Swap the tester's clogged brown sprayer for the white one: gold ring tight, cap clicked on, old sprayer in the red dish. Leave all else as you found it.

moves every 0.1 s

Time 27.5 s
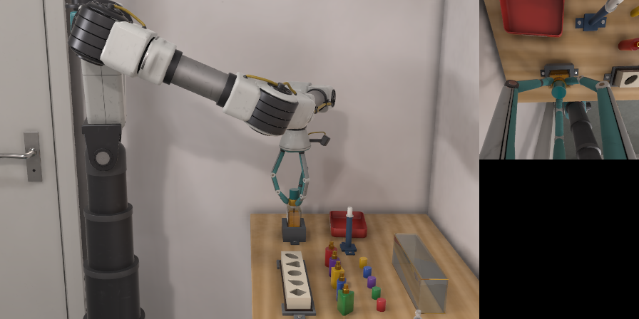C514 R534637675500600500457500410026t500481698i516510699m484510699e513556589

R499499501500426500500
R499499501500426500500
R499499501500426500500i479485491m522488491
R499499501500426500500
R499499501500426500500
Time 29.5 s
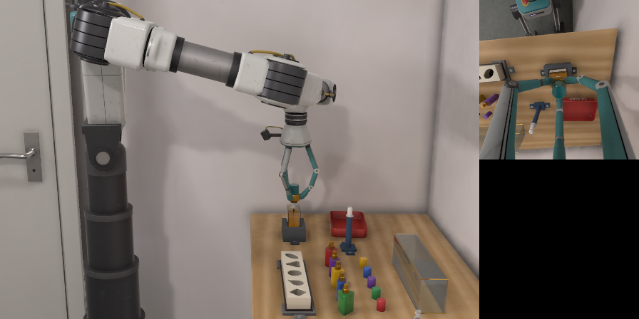C514 R534633675500600500556500583026t500480698i517509699m485510699e518542590

R498487501i478488491m521487491
hold
hold
hold
hold
hold
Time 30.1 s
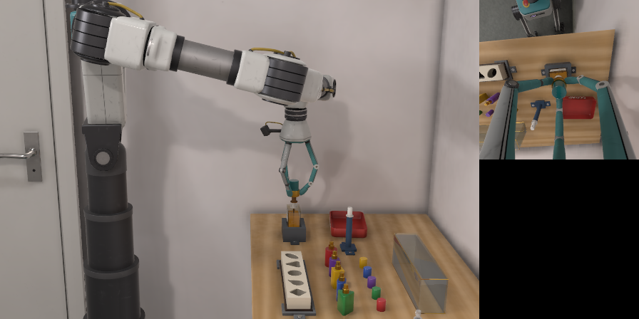C514 R534631675500600500556500583026t500481698i517510699m484510699e519540589

R499493500
R500486499500502500500
R502479491500510500500
R505477481500521500500
R509489466500535500500
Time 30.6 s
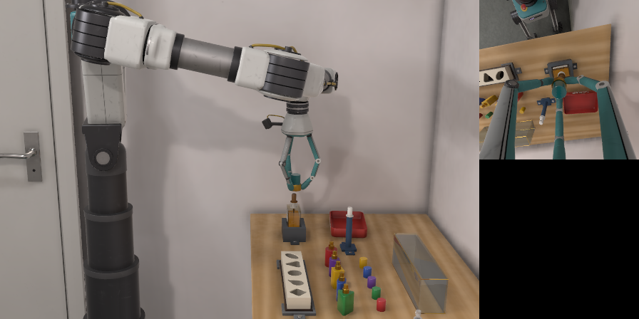C514 R535625672500600500567500575026t500481698i517510699m484510699e519538586

R512505455500548500500
R513521452500556500500
R513533454500560501500
R511541460499561500500i478487491m521486491
R510546466499560500500
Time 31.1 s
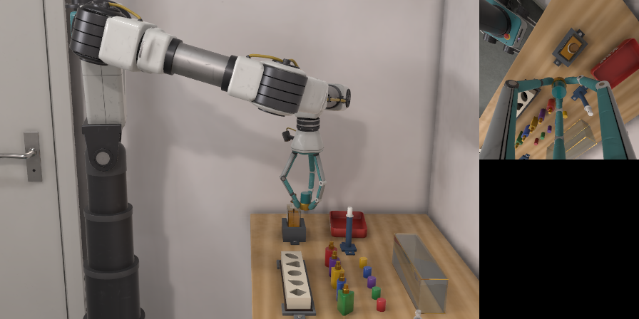C514 R541635654500600500600500508026t500480698i517510699m484510699e517542572

R507549474499554500500
R504549481500546500500
R502546488500534499500
R500541494500522499500
R499533498500512499500
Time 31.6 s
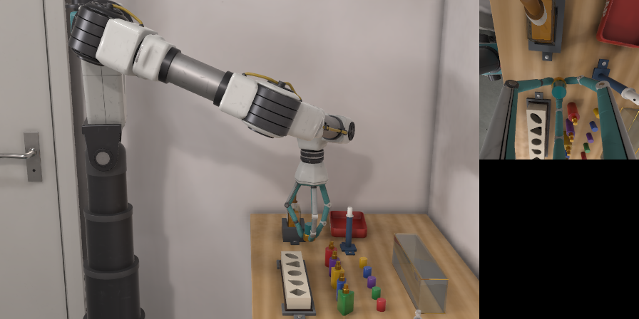C514 R543654648500600500590500457026t500480698i516510699m484510699e513553568

R499526500
R499518500
R499514500
R499508501
R499504501
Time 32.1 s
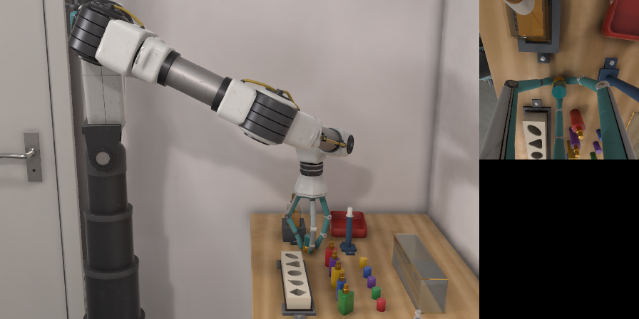C514 R543661648500600500589500454026t500480698i516510699m484510699e512557570

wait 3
Rt500508498i489493496m511493496
Rt500501500i500500501m500500501
Rt500499500i501500500m499500500
Rt500499500i501501500m499501500
Rt500498499i501501499m499501499
Rt500498500i502501500m498501500
Rt500497500i502501500m498501500
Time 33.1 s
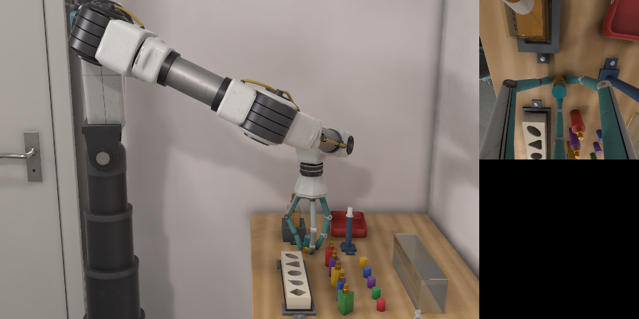C514 R543661648500600500589500454033t500477699i520511699m481511699e512557570

Rt500499500i502501500m497501500
R499495501t500499500i502501500m497501500
R499489501
R499477501500501500500t500499501
R499464500501502499500t500499501
R497456501504510497500i501500500
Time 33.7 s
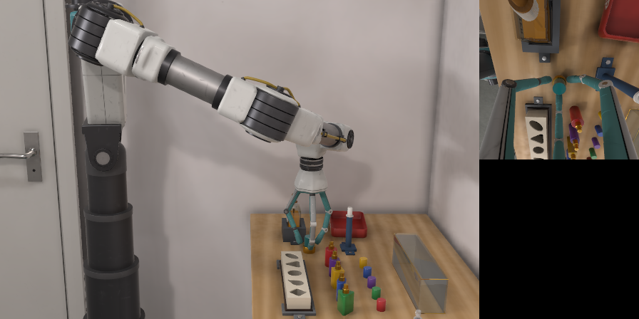C514 R543655648500600501589500454038t500475699i522513699m478513699e512554568

R493454503510523493500t500499500e494489465
R488459506516535491500
R484466509520542490500
R482473512523545491500
R480478514526545493500
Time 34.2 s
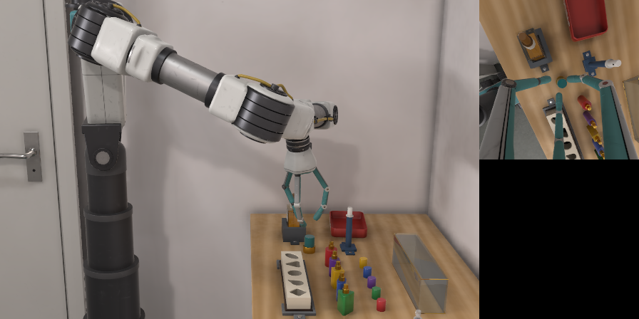C514 R540640651515597517562504421039t500474699i522513699m478513699e509552554

R480481515528544495500
R479483515531543497500
R479485515533542500500
R479485515535540502500
R479485516536538504500
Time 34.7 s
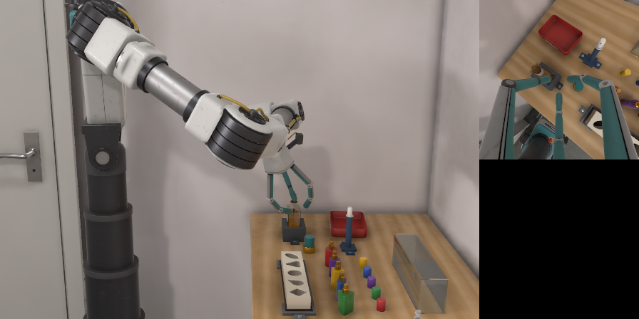C514 R534633658535584541510540409039t500474699i522513699m478513699e497562541

R479485518537537505500
R483490522538535506500
R491497527539532508500
R500505529534525507500
R508511526524517505500
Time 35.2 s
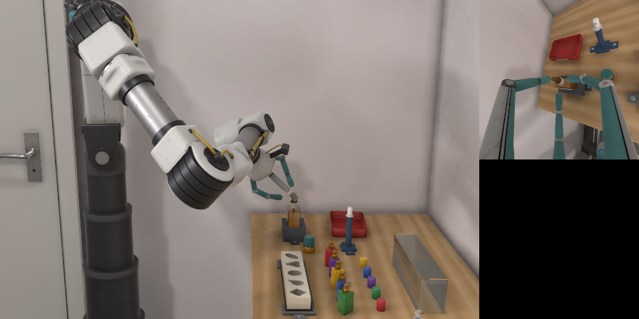C514 R529629668551563559468577444039t500474699i522513699m478513699e479580537

R511514521514510502500
R511512516
R507509511
R504504507
R501502503500500500500
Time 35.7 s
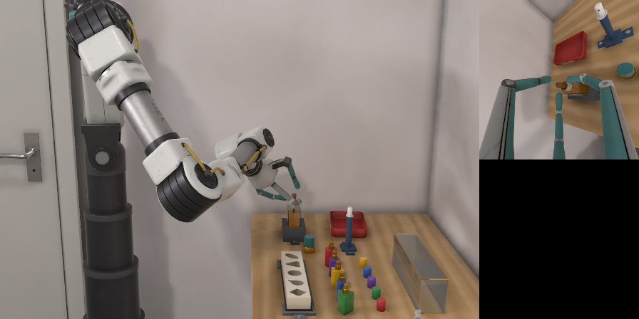C514 R534633674554557561462582457039t500474699i522513699m478513699e475587542

hold
hold
hold
Rt500505500i495498500m504498500
Rt500511500i491495500m509495500
Rt500512500i490494500m509495500
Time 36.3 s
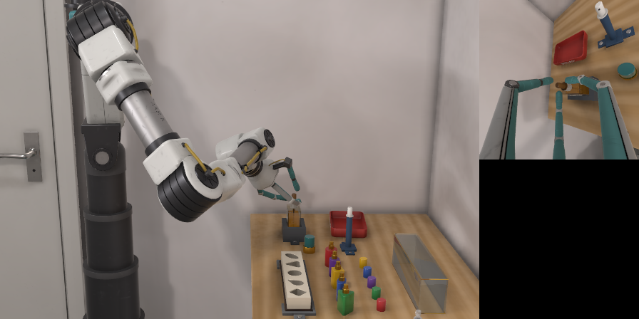C514 R534633674554557562462582457025t500482699i516509699m484509699e475587542

Rt500512500i490494500m510495500
Rt500503499i496498499m503498499
Rt500506498i492496497m508495497
Rt500510496i488493495m512493495
hold
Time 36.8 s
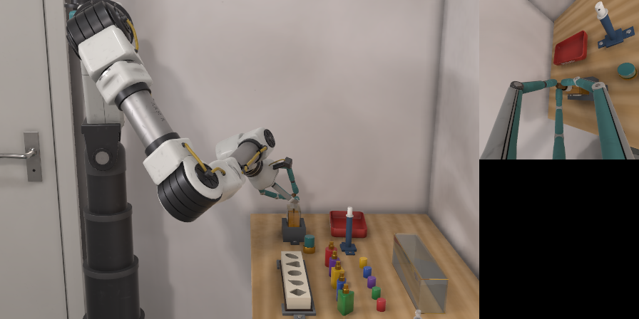C514 R534633674554557562462582457010t500489699i510505698m489506698e475587542

R499496501t500507498i491495497m510495497
R499490501t500505498i494497497m508496497
R499478501
R499465501m508495497
R499454501i493496498
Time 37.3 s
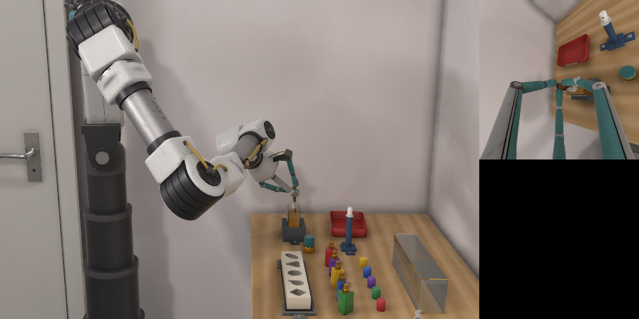C514 R534626674554557562462582457011t500489698i510506698m489507699e476586542

R499447501e518484496
R502446501501502503500
R508448502504506508500
R521462504509514517500
R537484506514522527500
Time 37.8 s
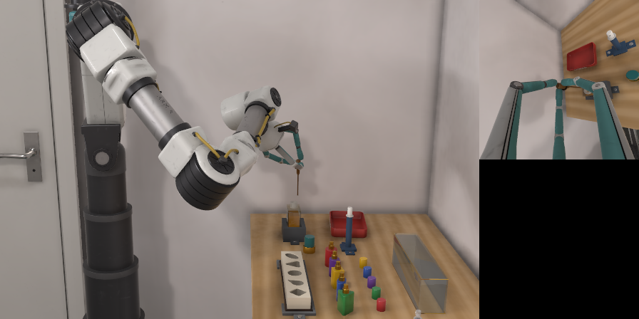C514 R538608675553560560450579465011t500489698i510506699m489506699e483581544

R550505508518530534500
R555517508521535538500e507516540
R555522508522539540500
R554523508521542540500
R553526508520544539500
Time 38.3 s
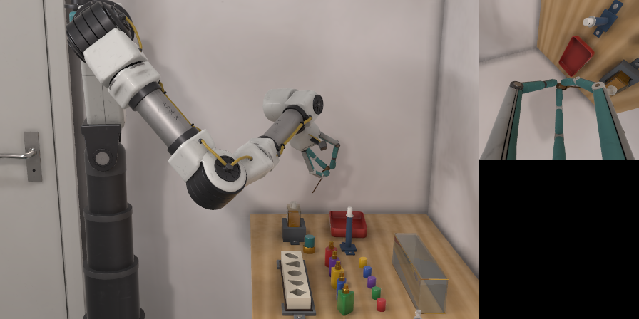C514 R559616677546571553412543519011t500489698i510506699m489506699e486587560

R551529508519545538500
R546535507517543535500t500506498i491495496m510494496
R539542506514540531500t500507498i490494496m512493495
R528545505511533525500t500508498i489494496
R517544504507524517500
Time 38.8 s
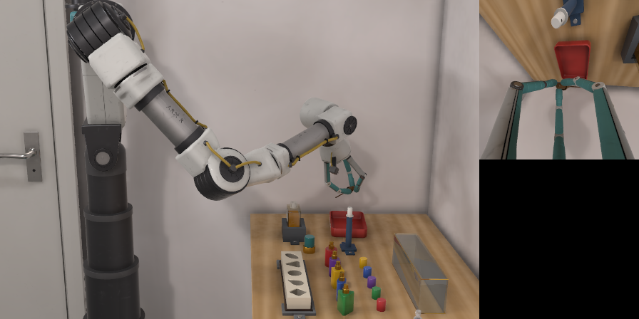C514 R575632680538581545427496568010t500489698i510505698m489506698e488590581

R508537502504515510500
R503527501t500504499i494497498m508495497
R501517501
R500508501
hold
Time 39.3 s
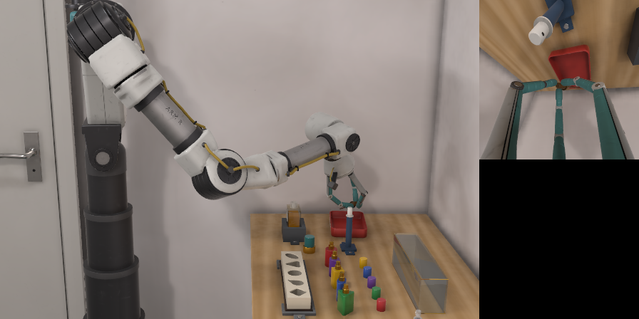C514 R577641680537582544434490575011t500489699i510505699m489506699e486592585

hold
hold
R499505501
R499512500
R498522500
R498528500
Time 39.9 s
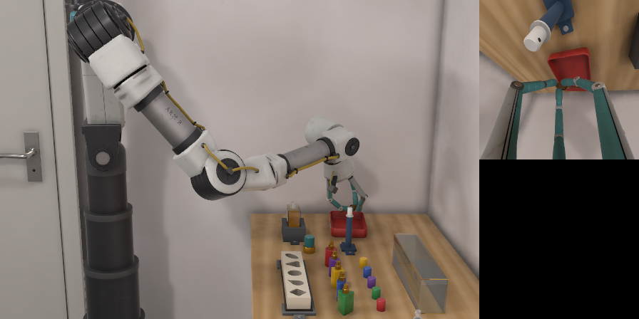C514 R577644680537582544434490575011t500489699i510505699m489506699e486593586

R498529500
R499527500
R499521501
R499517501
R499510501
